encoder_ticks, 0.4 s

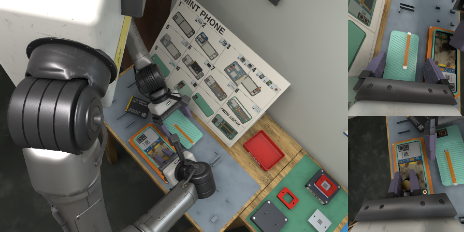R joints 11 35 -58 98 -104 79 -99, 219 -113 54, -57 45 -69, 63 78 -2, 18. L joints -16 22 -52 104 157 33 32, 243 16 31, 59 -45 -67, -61 -79 0, 88. Torso joints 540. Base. Camera 176 -403 1054, 5 40 -92, 98 13 11
2174,2442,1391,3161,867,2952,921,18,1868,2293,1459,3232,3832,2424,2408,88,540,0,0,2048

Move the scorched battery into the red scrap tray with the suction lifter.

2173,2437,1388,3141,865,2946,906,0,1852,2290,1436,3313,3829,2504,2384,88,540,0,0,2048
